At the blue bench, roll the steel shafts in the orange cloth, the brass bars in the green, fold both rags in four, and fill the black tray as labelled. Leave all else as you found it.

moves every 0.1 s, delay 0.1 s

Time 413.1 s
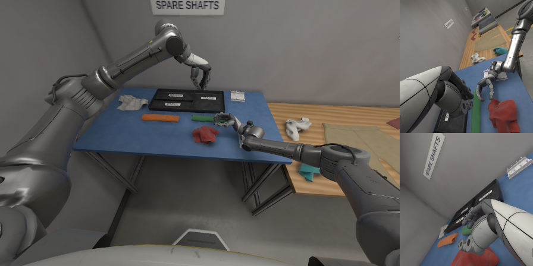C548 R524635396400509502502500600035t514525634i525576635m506577635r489577631e613594301 L502578389503600501408503460000t517461632i526445635m507446634r489445631e409557331 E505548

Li500499500m500499501
L500499499i500501500
Lt501497500
L500499499t501496500
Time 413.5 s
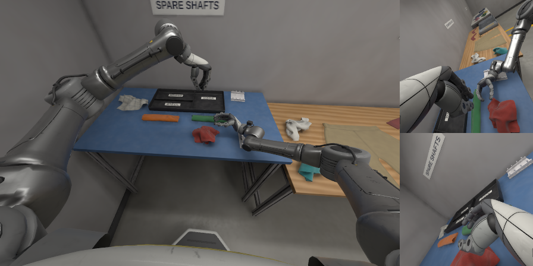C548 R524635396400509502502500600035t514525634i525576635m506577635r489577631e613594302 L502578389503600501408503460003t516464634i526443636m507445635r489445631e409557331 E505548

Li499501499
Lt501496501i499501499
Lt500498501i500493501m500495500r500495500
R500497497500500498500 L498500499500499500500t500503500i500491500m500492500r500491500
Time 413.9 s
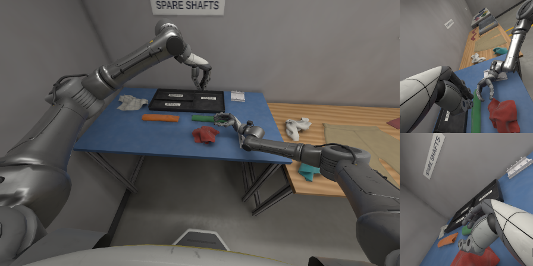C548 R524635396400509502502500600035t514525634i525576635m506577635r489577631e613594302 L502578389503600501408503460000t517459634i525445635m507445635r489445631e409557331 E505548

R501496495500500496500 L496501499499498500500t499507500i500490500m500489500r500489500
R503494491501500493500 L492504498498497499500t498510499i500490499m500489500r500490500
R503492487502500490500 L488506497498496499500t498511500i500489500m500489500r500489500
R504490484502499486500 L483509497497494499500t498511500i500489500m500489500r500489500
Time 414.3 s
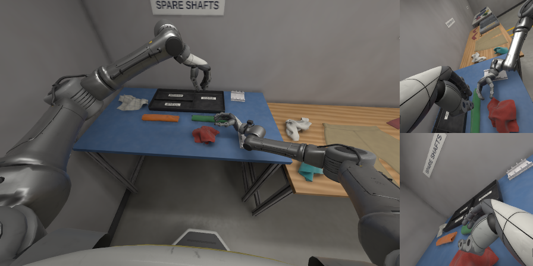C549 R525634394401516502502499600035t514525634i525576635m506577635r489577631e617593298 L500580389504600499410503457018t516467634i525432635m507432635r489432631e406559330 E505548

R504488481502499484500 L481509498496493499500t499509500i500491500m500491500r500491500
R505487480502499483500 L480511498496493498500
R505487479502499483500 L480511498496493498500
R504486480503499482500 L479512498496493499500r500499500
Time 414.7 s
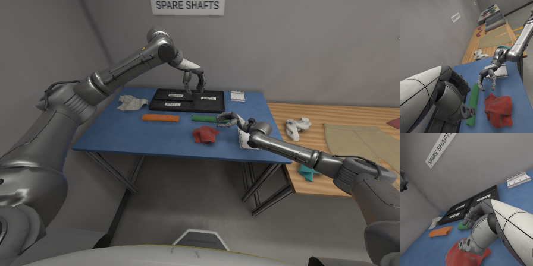C548 R527631388406535502501496600035t514525634i525576635m506577635r489577631e623598290 L493583388506600495414503450038t514476634i525422635m507422635r489422631e402561328 E505548

R504487480503499482500 L479512498496492499500
R504488481502499483500 L480512498496492498500e485504491
R503489480502499483500 L480511498496493498500e486505491
R500490481503498483500 L480513498495493498500e487506491
